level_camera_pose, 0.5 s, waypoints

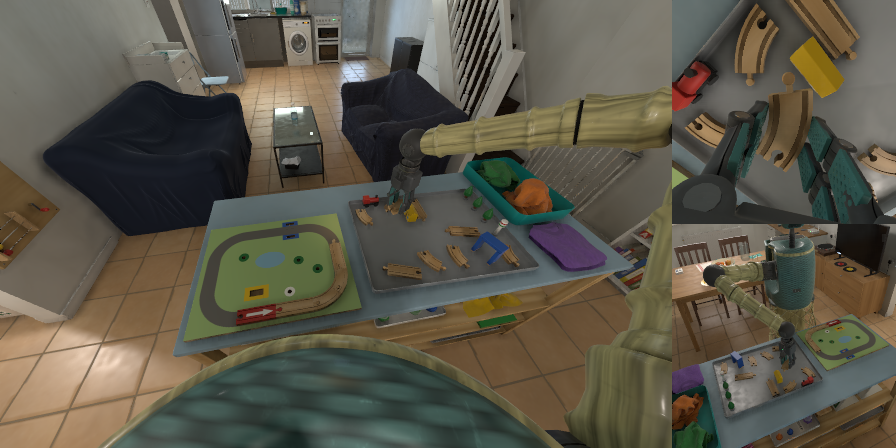R 230 553 612, 0 100 1, 63 0 -78, 43. Base. Camera 662, 0 74 68, 100 0 0
R557638403500600501563500422043 B500500500

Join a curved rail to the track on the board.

R533640395500600500595500467033
